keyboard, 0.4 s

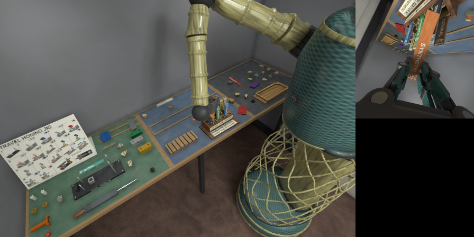R 132 684 799, 38 44 81, -90 0 43, 24. Base. Camera 954, -8 71 70, 99 11 0

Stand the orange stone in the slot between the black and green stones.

> d18 f21 s2 i9 q27 l1 x8
